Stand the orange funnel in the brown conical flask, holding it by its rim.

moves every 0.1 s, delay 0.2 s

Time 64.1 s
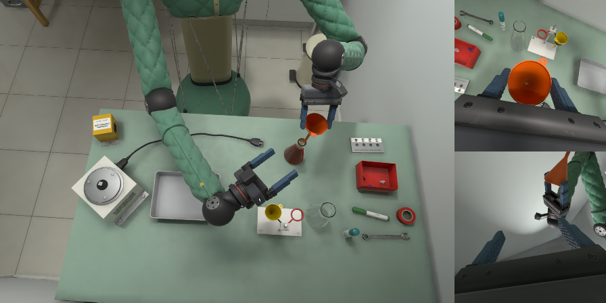C569 R539691315581485557457552574099e438740390 L569713349499579438400496497072e629750458

hold
R498499501
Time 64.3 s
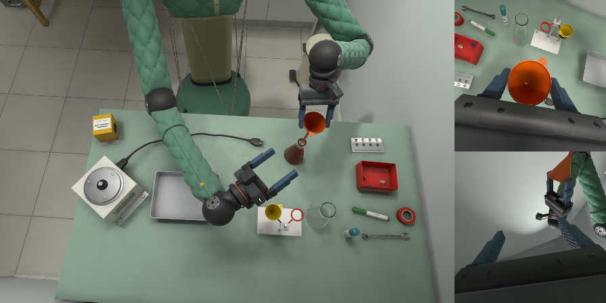C569 R539691315581485557457552574099e438741390 L568714351501582442400500497072e632746458

hold
hold
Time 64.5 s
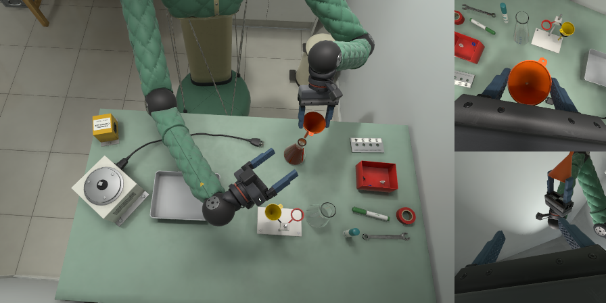C569 R539691315581485557457552574099e438741390 L568715351502582443400500497072e632746458

L498504501e507492503
L497511500500501499500e515486508
L498517500e511492511
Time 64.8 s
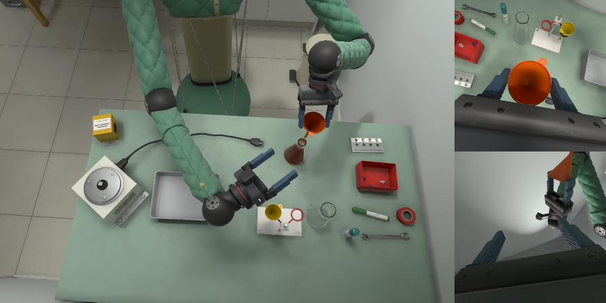C569 R539691315581485557457552574099e438741390 L568715351502582443400500497072e632746458

L498521501500501500500
L498526501
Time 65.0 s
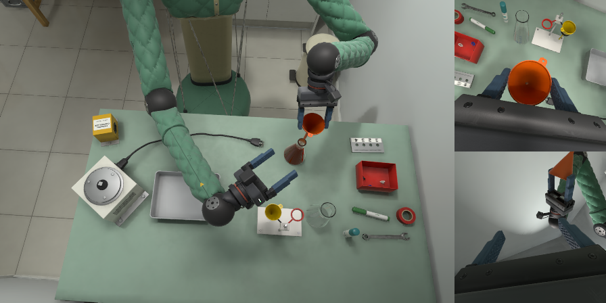C569 R539691315581485557457552574099e438741390 L568717351502582443400501497072e636742460

L499528501
L499527501
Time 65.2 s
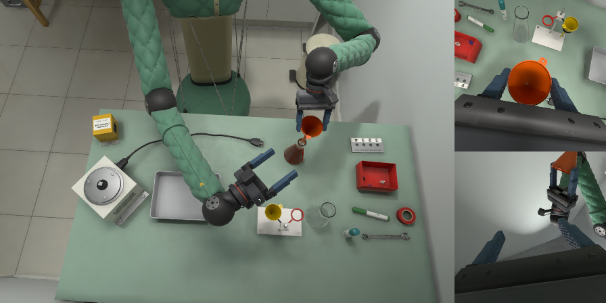C569 R539691315581485557457552574099e438740390 L568722351502582443400501498072e637742463

L499524501
L499519502
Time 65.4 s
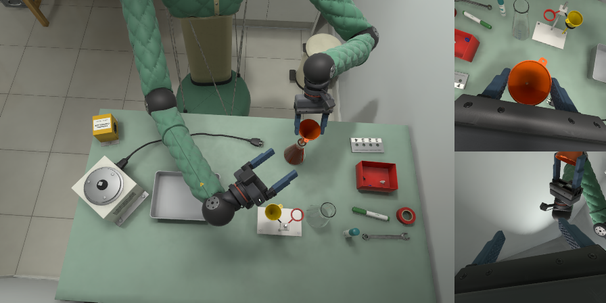C569 R539691315581485557457552574099e438740390 L568729351502582443400501498072e637744466

L499515502
L499512501
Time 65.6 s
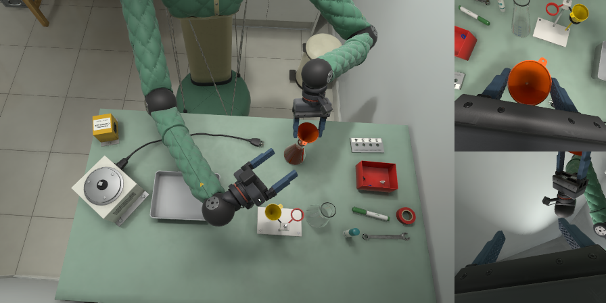C569 R539691315581485557457552574099e438740390 L568734351502582443400501498072e637746469

L498509501
L498507501
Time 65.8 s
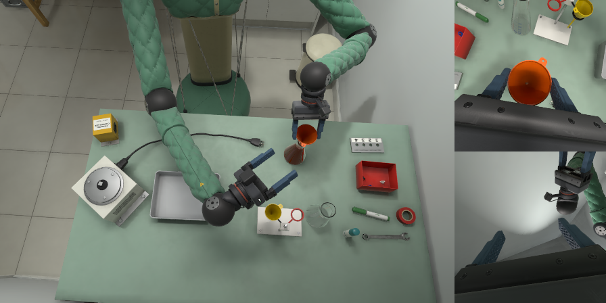C569 R539691315581485557457552574099e438740390 L568738351502582443400501498072e637747471

L499505501
hold
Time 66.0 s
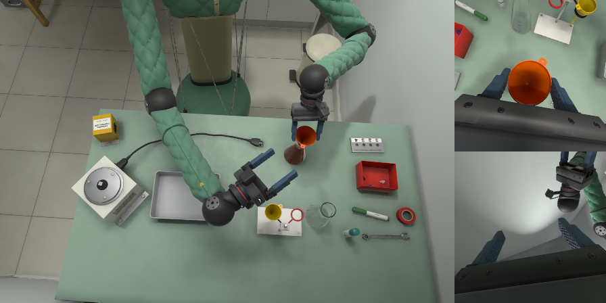C569 R539691315581485557457552574099e438740390 L568740351502582443400501498072e637748472

L499499501
hold
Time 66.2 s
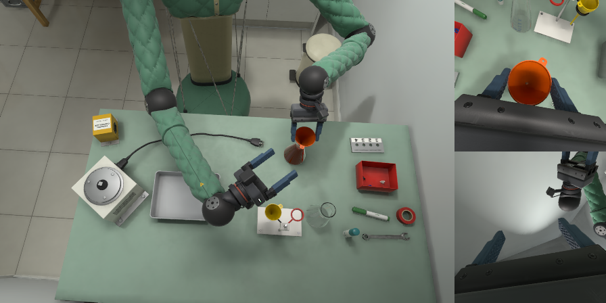C569 R539691315581485557457552574099e438740390 L568742351502582443400501498072e637748473

hold
L499498501500500500528
hold
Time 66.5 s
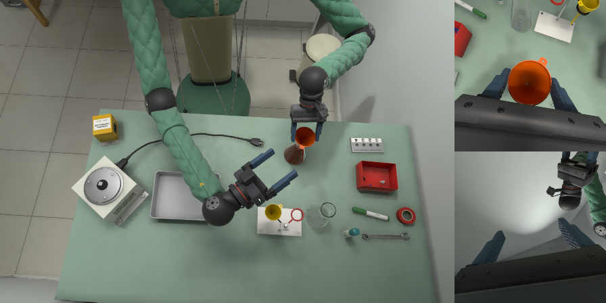C569 R539691315581485557457552574099e438740390 L568742351502582443400501498072e637748473

hold
hold
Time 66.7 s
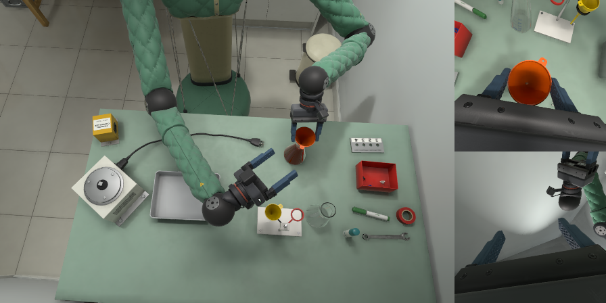C569 R539691315581485557457552574099e438740390 L568742351502582443400501498082e637748473

hold
hold
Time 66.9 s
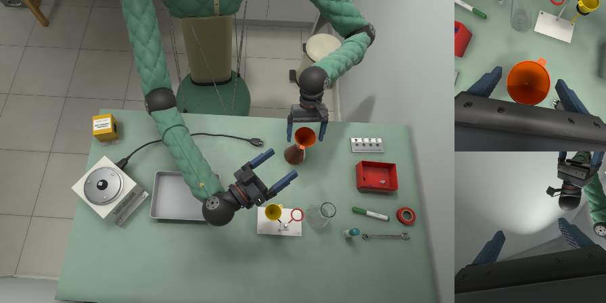C569 R539691315581485557457552574099e438740390 L568742351502582443400501498100e637748473

L499493502
L499485504
L499474508
L498465511e501493487
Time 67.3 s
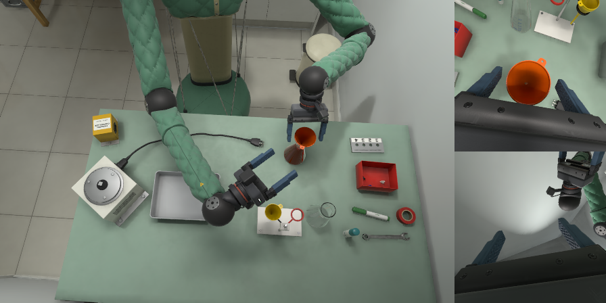C569 R539691315581485557457552574099e438740390 L568742351502582443400501498100e637748473

L498458514e501491485
L498454516e502488484
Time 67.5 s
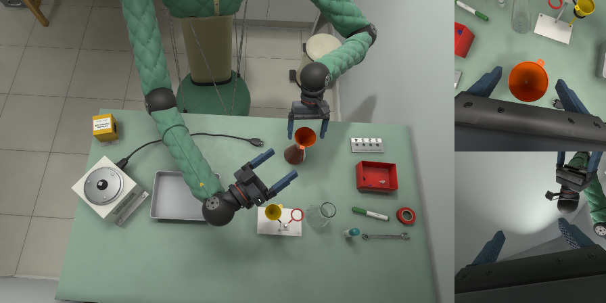C569 R539691315581485557457552574099e438740390 L568737352502582443400501498100e638746472

L498454518e510477486
L498456518e518467488
